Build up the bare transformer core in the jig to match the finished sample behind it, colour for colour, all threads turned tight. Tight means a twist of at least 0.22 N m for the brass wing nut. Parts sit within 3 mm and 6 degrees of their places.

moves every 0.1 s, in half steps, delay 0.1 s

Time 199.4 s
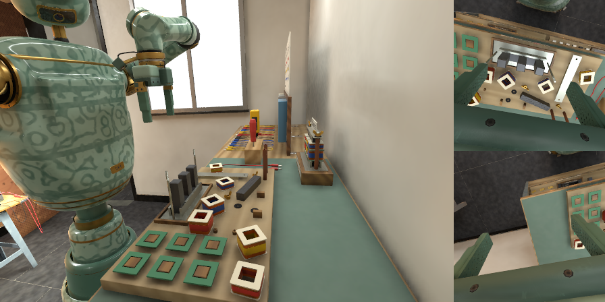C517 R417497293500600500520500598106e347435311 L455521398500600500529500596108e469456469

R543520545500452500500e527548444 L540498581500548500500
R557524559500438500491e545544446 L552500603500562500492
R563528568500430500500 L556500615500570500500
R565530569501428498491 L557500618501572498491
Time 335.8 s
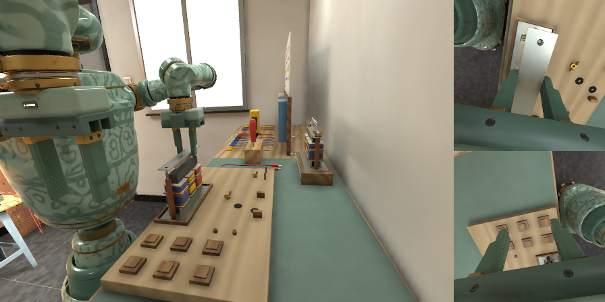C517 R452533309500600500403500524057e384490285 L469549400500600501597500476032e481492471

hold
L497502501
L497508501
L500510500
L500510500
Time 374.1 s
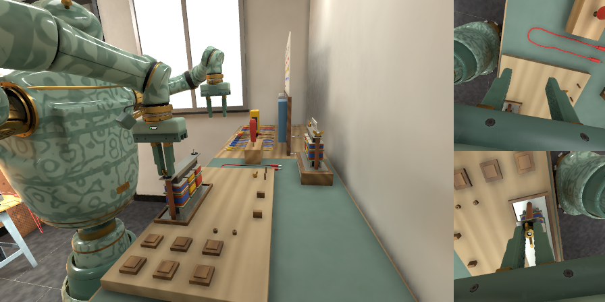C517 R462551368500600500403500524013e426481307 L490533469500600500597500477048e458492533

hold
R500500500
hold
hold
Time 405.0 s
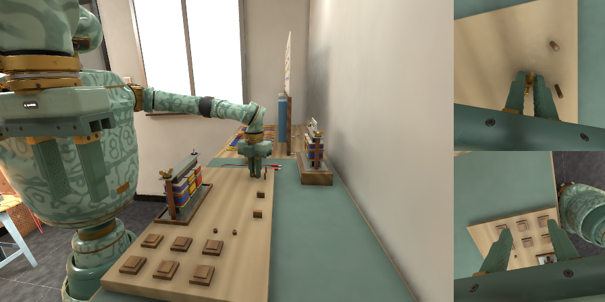C517 R452533309500600500403500524049e385490285 L521583428500600500578500438013e480523488

L493464500500498500500
L474440492500492500500
L449424486500488500500
L428414479502484501500
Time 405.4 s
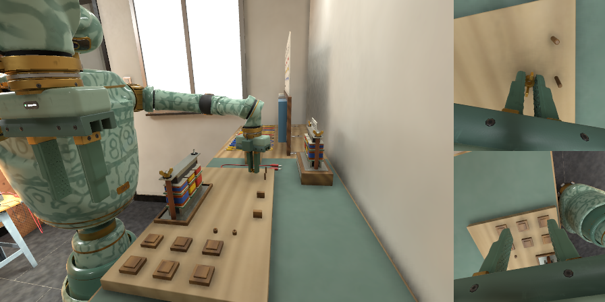C517 R452533309500600500403500524049e385490285 L517574427501600499581499441013e481516490

L415414476501480503500
L409416474501478503500
L406420472501476503500
L402422472501476503500
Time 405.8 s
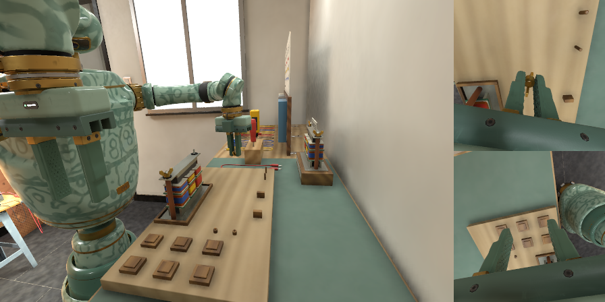C517 R452533309500600500403500524049e385490285 L502558422501600499588498452013e481505492

L400428470501476503500
L398436469501476503500
L403452473501476503500
L432486480501484503500
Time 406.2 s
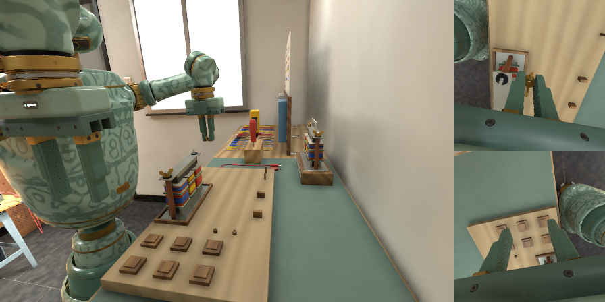C517 R452533309500600500403500524049e385490285 L481542416501600500595499468013e480489488

L464514489501492503500
L488516497
L496506499
hold
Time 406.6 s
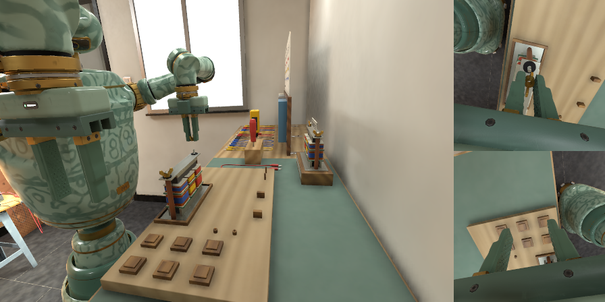C517 R452533309500600500403500524049e385490285 L472542413500600500597500476013e479486485

hold
hold
L500504500
L500508500
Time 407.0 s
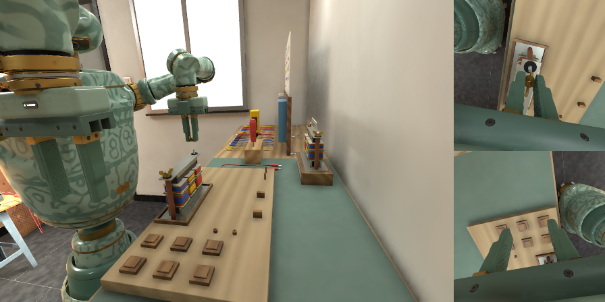C517 R452533309500600500403500524049e385490285 L471542413500600500597500476013e479486485

L500508500
L500508500
L500510500
L500510500
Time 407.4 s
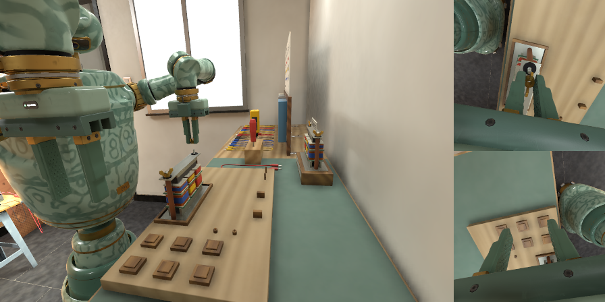C517 R452533309500600500403500524049e385490285 L472544413500600500597500476013e479487485

L499510502
L499510502
L499508502
L500508500
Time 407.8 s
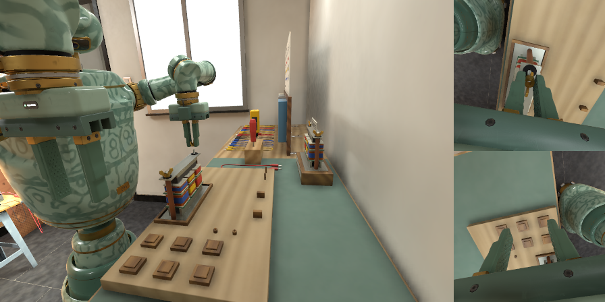C517 R452533309500600500403500524049e385490285 L472547413500600500597500476013e480489485

L500506500
L500504500
L499504502
L497504501
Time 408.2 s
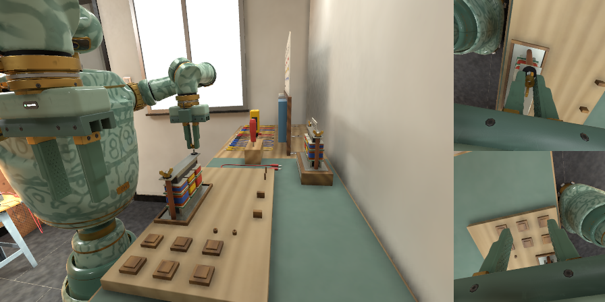C517 R452533309500600500403500524049e385490285 L472548413500600500597500476013e480490484

L497504501
L500504500
L500504500
L500504500
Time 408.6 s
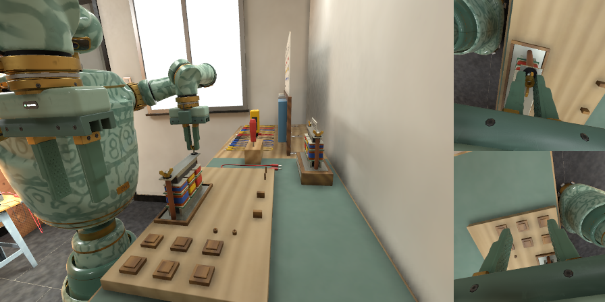C517 R452533309500600500403500524049e385490285 L472549413500600500597500476013e480491484

L499504502
L499504502
L497506501
L498508499
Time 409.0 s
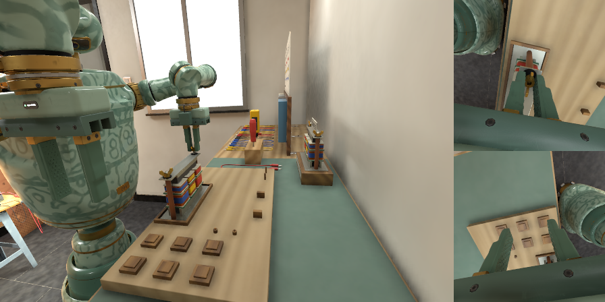C517 R452533309500600500403500524049e385490285 L472551413500600500597500476013e480492485

L500508500
L500506500
L500506500
hold
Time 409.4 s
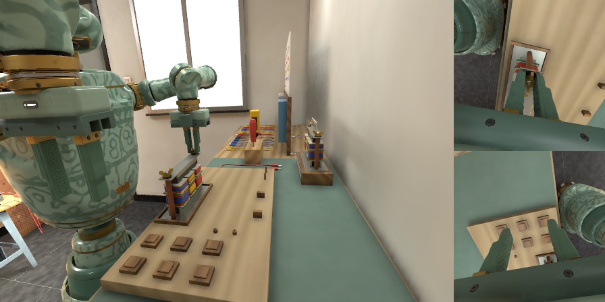C517 R452533309500600500403500524049e385490285 L472552413500600500597500476013e481492484

L500500500
hold
hold
hold
hold
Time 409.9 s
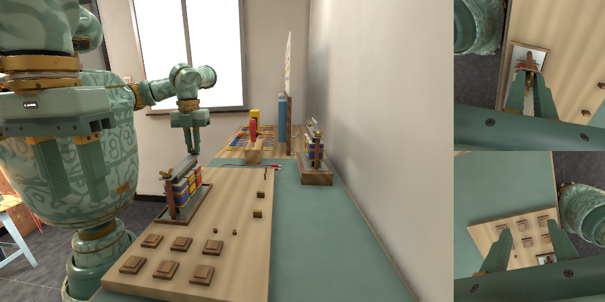C517 R452533309500600500403500524049e385490285 L472552413500600500597500476013e481492484

hold
L500500500500540500500
L498500499500584500500
L498500499500600500500
L498500499500600500500
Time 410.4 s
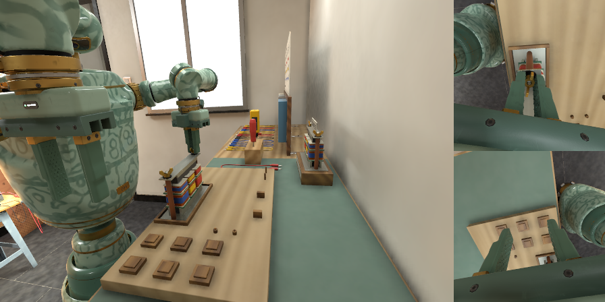C517 R452533309500600500403500524049e385490285 L472552413500600500580500440013e481495484

L498500499500600500500
L498500499500602500500e503548495
L498500499500600500500
L498500499500600500500
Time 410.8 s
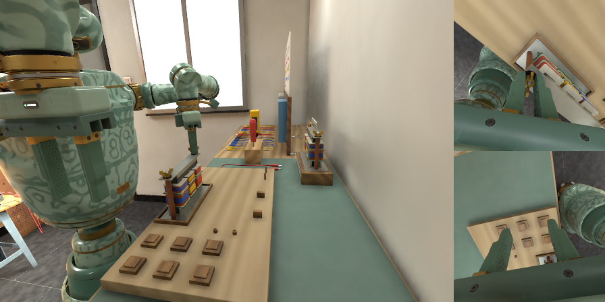C517 R452533309500600500403500524049e385490285 L472552413500600501518501402013e482504484

L498500499499602502500
L497500501499600502500
L497500501498600499500e497546493
L497500501498600499500e497536493
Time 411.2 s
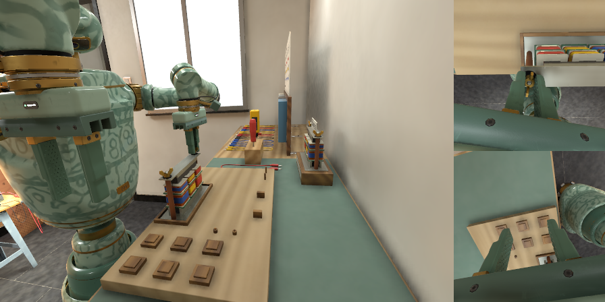C517 R452533309500600500403500524049e385490285 L472552413500600501445500416013e482512482

L497500501500600500500e498520496
L497500501500586500510e500506500
L499500502499514502504
L500498500499438502521
